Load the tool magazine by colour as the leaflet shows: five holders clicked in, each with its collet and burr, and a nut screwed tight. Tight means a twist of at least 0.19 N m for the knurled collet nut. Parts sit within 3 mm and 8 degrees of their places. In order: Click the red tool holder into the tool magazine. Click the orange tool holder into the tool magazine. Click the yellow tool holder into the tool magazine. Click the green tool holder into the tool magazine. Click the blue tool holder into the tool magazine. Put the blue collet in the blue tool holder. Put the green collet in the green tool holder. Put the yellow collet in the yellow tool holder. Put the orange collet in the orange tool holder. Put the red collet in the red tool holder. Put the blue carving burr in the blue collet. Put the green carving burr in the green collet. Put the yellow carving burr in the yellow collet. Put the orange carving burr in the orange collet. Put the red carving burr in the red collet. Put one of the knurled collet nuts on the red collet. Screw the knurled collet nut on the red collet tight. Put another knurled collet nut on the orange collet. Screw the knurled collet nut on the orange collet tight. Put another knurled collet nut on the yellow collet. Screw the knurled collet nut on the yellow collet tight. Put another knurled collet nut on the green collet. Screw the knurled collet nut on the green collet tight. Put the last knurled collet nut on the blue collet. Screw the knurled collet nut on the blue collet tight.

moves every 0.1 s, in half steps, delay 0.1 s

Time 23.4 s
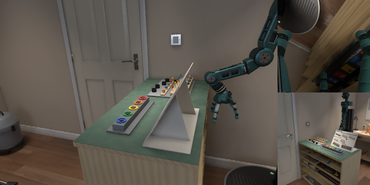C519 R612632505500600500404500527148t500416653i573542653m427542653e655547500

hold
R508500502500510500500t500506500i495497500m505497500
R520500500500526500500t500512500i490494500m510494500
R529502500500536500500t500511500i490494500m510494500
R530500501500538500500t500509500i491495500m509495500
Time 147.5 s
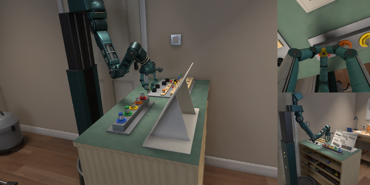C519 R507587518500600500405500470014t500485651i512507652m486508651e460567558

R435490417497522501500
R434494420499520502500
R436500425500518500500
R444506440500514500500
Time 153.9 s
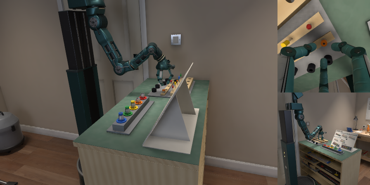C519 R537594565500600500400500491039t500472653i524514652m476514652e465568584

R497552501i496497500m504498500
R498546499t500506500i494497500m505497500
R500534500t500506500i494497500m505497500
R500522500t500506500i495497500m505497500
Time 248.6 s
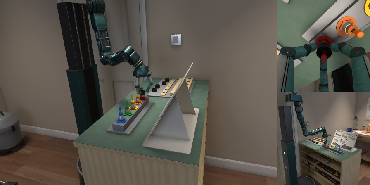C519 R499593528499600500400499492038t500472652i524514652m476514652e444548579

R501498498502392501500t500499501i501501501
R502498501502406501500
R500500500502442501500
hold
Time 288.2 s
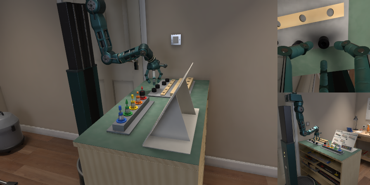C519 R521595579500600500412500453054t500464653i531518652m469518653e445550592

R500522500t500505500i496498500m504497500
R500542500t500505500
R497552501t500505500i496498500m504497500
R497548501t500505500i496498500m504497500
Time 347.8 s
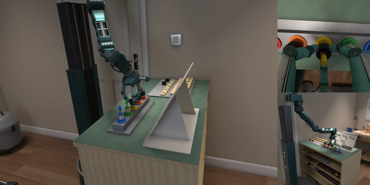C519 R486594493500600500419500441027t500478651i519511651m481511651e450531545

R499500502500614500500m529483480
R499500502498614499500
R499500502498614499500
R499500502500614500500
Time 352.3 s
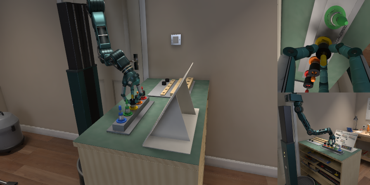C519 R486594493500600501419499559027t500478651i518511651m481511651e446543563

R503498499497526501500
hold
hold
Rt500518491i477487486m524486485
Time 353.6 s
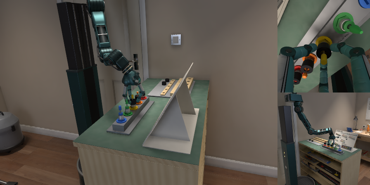C519 R486593493500600500400500509035t500474651i522513651m478513652e446540558

R501500498500386500500
R500500500502386501500i502501501m498501500
R500498500502386501500
R500498500502394501500
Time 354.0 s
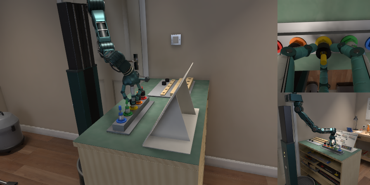C519 R486593493500600499427500432035t500474651i522513651m477513652e450531545

R502498501502432501500t500499500
hold
R499500502500496500500t500498500i501501500
Rt500498501m499501500
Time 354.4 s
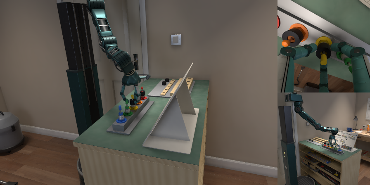C519 R486593493500600500460500408037t500474651i523513652m476514652e455522537

R500500500t500498501i502501500
hold
Rt500502500i499499500m502499500
Rt500504500i497498500m504498500
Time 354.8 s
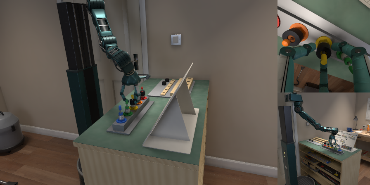C519 R486593493500600500460500408041t500472652i525514652m475514652e455522537

R500502500t500504500
Rt500504500i497498500m504498500
Rt500504500i497498500m504498500
Rt500499500m499500500
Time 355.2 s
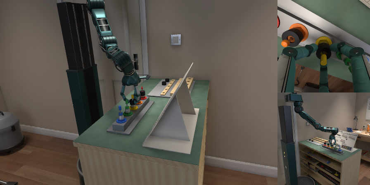C519 R486593493500600500460500408032t500476652i521512652m479512652e456521537

R500502500500508500500t500505498i495497498m507496497
R501502498500546500500t500515493i483490491m519489490
R500502500500588500500t500518492i480489489m522487488
R500500500498610499500t500518492i481489489m522487488
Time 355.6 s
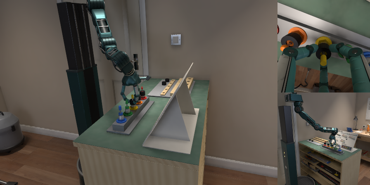C519 R486594493500600500441500419029t500477652i519511651m480511652e454524538

R500500500498614499500t500520491i479488488m524486486
R500500500500614500500t500521489i476486485m526485483
R500500500500616500500t500522489m527484483
R500500500498614499500t500521489m526484483
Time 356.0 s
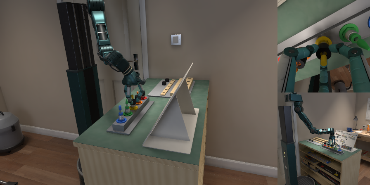C519 R486594493499600501401499490028t500478652i519511651m480511652e448536551

R500500500498614499500
R500500500498614499500
R502500501498606499500
R502498501498568499500
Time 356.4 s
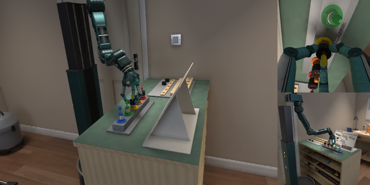C519 R486594493500600500425500567028t500478651i519511651m481511652e446543563

hold
R503498499500504500500t500518491i479488488m523486486
Rt500515493i482490490m520488489
Rt500518492i480488489m522486487
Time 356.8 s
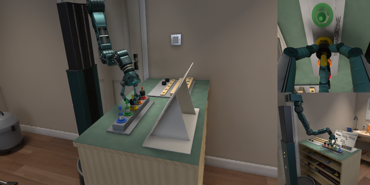C519 R486594493500600500441500580028t500478651i519511651m480511652e447544566

Rt500514494i483490491m518489490
Rt500505498i494497497m507496497
Rt500499500i501500500m499500500
R500498500t500499500
R500496500500492500500t500498500i501501500m499501500
R500498500502454501500t500498500i501501500m499501500
R500500500502412501500t500497500i502501500m498501500
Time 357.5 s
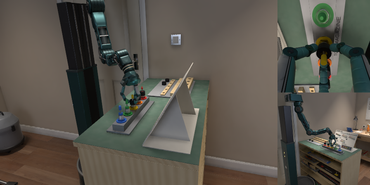C519 R486593493500600500439500579033t500476652i521512652m478512652e447544566

R500502500500390500500
R500500500500386500500
R498500499501386498500m499501500
R498500499501386498500t500499500i501501500
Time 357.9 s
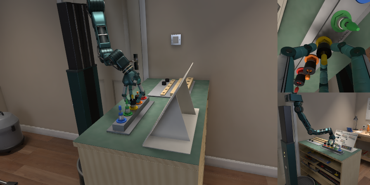C519 R486593493499600500402499519037t500473652i523513652m477513652e446540558

R500500500500386500500t500498500i502501500m498501500
R501500498502386501500
R501498498502386501500
R500498500502394501500
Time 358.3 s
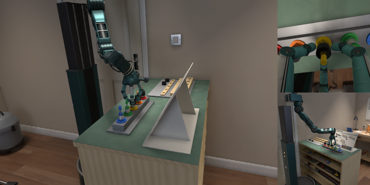C519 R486594493500600499420499440041t500471652i525514652m475514652e450531545

R501498503502432501500i501500500
R501498503502474501500
hold
R500500500500500500500
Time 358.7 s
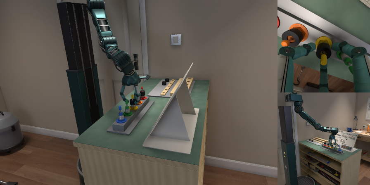C519 R486593493500600500460500408042t500471652i525515652m475515652e455522537

R500500500
Rt500502500i499499500m502499500
R500502500t500504500i497498500m504498500
R500504500
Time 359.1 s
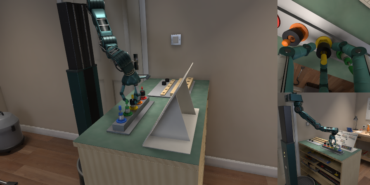C519 R486593493500600500460500408041t500471652i525515652m475514652e456521537

Rt500504500i497498500m504498500
Rt500504500i497498500m504498500
hold
R500500500500508500500t500499500i497498501m499500500
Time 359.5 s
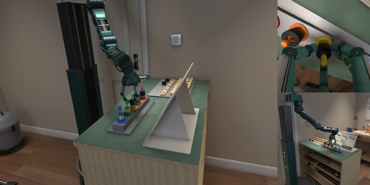C519 R486594493500600500460500408032t500476652i522512652m479512653e456521536

R501502498500546500500t500509496i489494495m512493494
R501502498498588499500t500519491i478487487m524486486
R500500500498610499500t500522489i477486485m527484483
R499500502498616499500t500523488i476486484m528483482
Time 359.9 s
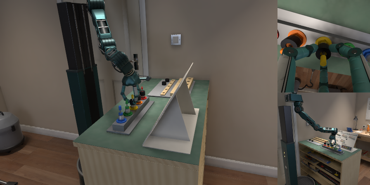C519 R486594493500600500433500426029t500477652i519511651m480512652e452527541

R500500500500614500500t500522489
R500500500500614500500
R500500500498614499500t500522489
R499498502498614499500
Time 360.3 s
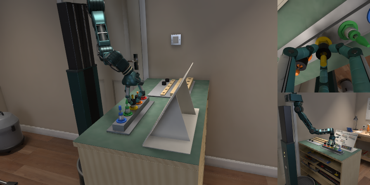C519 R486594493499600501400499500028t500478651i518511651m480511652e447538554

R502500501498614499500
R502500501498608499500
R502498501498568499500
R503498499498526499500
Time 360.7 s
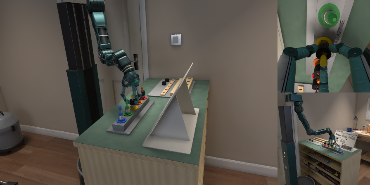C519 R486594493500600500432500573028t500478651i519511651m481511652e447543565

Rt500520491i478487487m525484485
Rt500516493i482489490m521487488
Rt500513494i485491492m517489491
Rt500505498i495497498m506496498
Rt500499500i500500499m499500500
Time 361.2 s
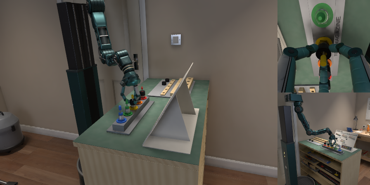C519 R486594493501600499441501581028t500477652i519511651m480511652e447544566

R503496499i501500500
R502496501502492501500t500498500i501500500m499501500
R500498500502452501500t500498500i501501500m499501500
R498500499501410503500t500497499i501501499m498501499
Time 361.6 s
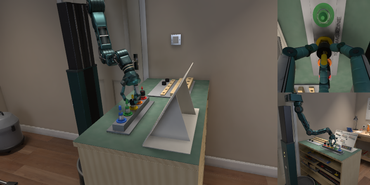C519 R486593493500600500436500577033t500475652i522512652m478513652e447544566

R500502500500390500500t500499499
R500500500501386498500
R500500500501386498500t500499501i501501501m499501501
R498500499500386500500t500498501i502501501m498501501
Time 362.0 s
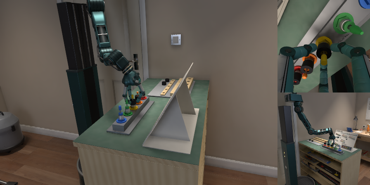C519 R486593493500600499400500509036t500474651i523513651m477513651e446540558

R500500500502386501500t500498501i502501501
R501498498502386501500
R501498498502386501500
R500500500502394501500i501501500
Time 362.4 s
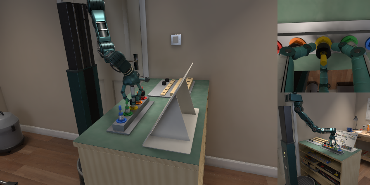C519 R486593493500600499427499432040t500472652i524514652m475514652e450530545

R501498503503432499500t500499500
R501498503501474498500
R500498500500496500500
hold
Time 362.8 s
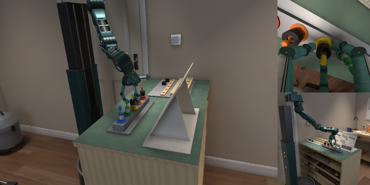C519 R486593493501600500460500408041t500471652i525515652m475514652e455522537

R500500500
Rt500502500i498499500m502499500
R500502500t500504500i497498500m504498500
R500502500
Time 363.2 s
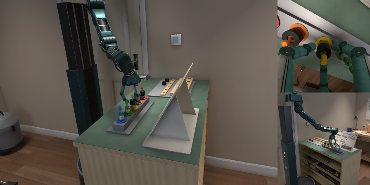C519 R486593493500600500460500408040t500472652i525514652m476514652e455521537

R500502500t500504500i497498500m504498500
Rt500504500i497498500m504498500
Rt500504500i497498500m501500500
R500502500500508500500t500504498i495497498m506496497
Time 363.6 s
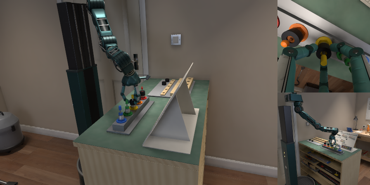C519 R486594493500600500460500408032t500476652i521512652m479512653e456521536

R500502500500546500500t500511495i486492493m516491492
R498502499500588500500t500516492i480489489m522487488
R500500500498610499500m522487488
R500500500498614499500t500518491i478487487m524486486
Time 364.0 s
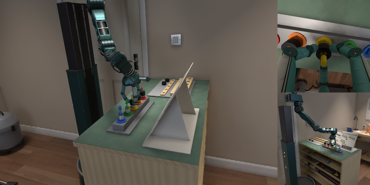C519 R486594493500600500426500433028t500477652i519511651m481511652e452527541

R500500500500614500500t500520490i476486485m526485483
R500500500500614500500t500521489i474485484m528484482
R500500500498614499500
R500500500498614499500t500521489
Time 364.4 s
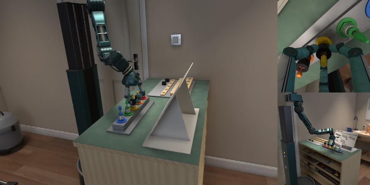C519 R486594493499600500401499511028t500478651i519511651m481511652e447538555

R500500500498614499500i474485483m528483481
R502500501498606499500
R502498501498568499500
hold
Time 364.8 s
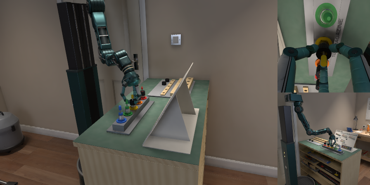C519 R486594493500600500436500577028t500478651i519511651m481511652e447543565

R501498498500504500500t500520491i476486486m526485484
Rt500515494i482489490m520488489
Rt500511495i486492493m516491492
R500498500t500504498i495497498m506497498
Rt500500499i500500499m500500499
R500498500t500499500i501500500m499500500
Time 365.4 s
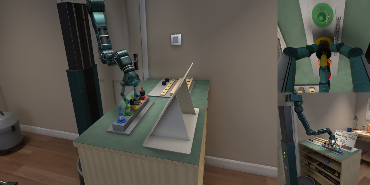C519 R486594493500600500440500580030t500477652i520512652m480512652e447544566

R500498500500494500500t500499500i501501500m499501500
R500498500500454500500t500498500i501501500m499501500
R499498502502412501500t500498500i502501500
R500500500502390501500
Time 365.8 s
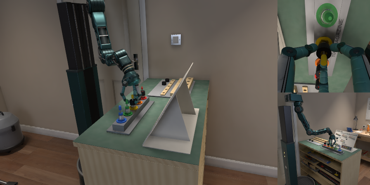C519 R486594493500600500424500565034t500475652i522513652m478513652e446543565

R501500498500386500500
R501500498501384498500m498501500
R500500500501384498500t500498500i501501500
R500500500500386500500m498501500
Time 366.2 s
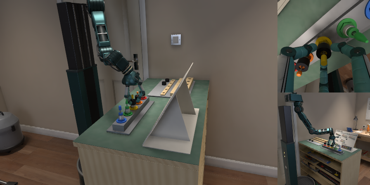C519 R486594493500600500401500488037t500474652i523513652m477513652e447538555

R500500500502386501500i502501500m498501500
R500500500502386501500t500499501i501501501
R500498500502394501500
R502498501503432499500
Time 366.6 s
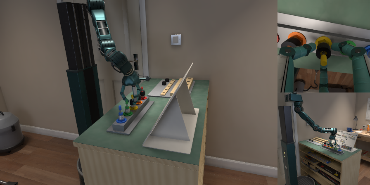C519 R486594493500600499442500418041t500471652i525514652m475514652e452527541

hold
R499500502500496500500
hold
hold
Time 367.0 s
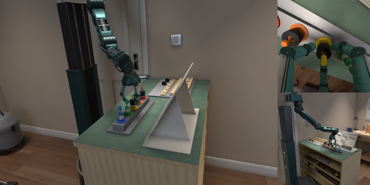C519 R486594493500600500460500408041t500471653i525514653m475515652e455521536

Rt500503500i497498500m502499500
R501502498t500505500i495497500m504498500
Rt500506500
Rt500505500i496498500m504498500
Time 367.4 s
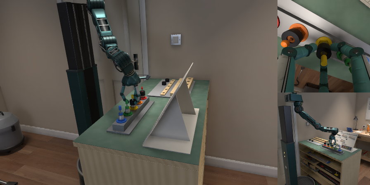C519 R486594493500600500460500408035t500475653i522513653m477513652e456521536

Rt500501500m504498500
R498502499500508500500t500508496i490494495m509495496
R498502499500548500500t500515493i481489490m517490491
R498502499499590502500t500517492i480488488m519489489
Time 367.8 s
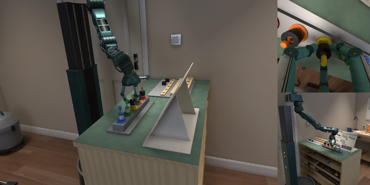C519 R486594493500600500455500411030t500477652i520511652m480512652e455521536

R500500500500610500500i481489490
R500500500498614499500i481489489
R499500502498616499500t500517492i480488488m520489489
R499500502498616499500i479488488
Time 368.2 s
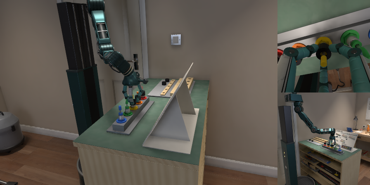C519 R486594493499600500405499469028t500478652i519511652m480511652e449533548

R500500500500614500500
R500500500500614500500
R499500502498614499500t500518492i479487488
R502500501497606501500
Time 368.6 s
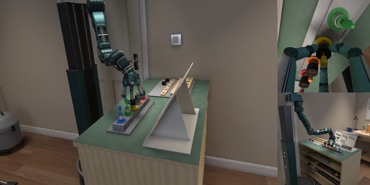C519 R486594493500600501414499550028t500478652i519511652m480511652e446541561

R502500501497568501500
R502498501498526499500m520488489
hold
hold
